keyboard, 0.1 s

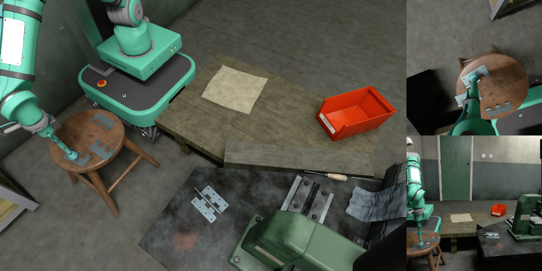R -504 753 407, 0 100 1, -70 0 71, 0. Camera 885, -3 84 54, 100 3 0

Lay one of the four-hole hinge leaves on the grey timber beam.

> f7
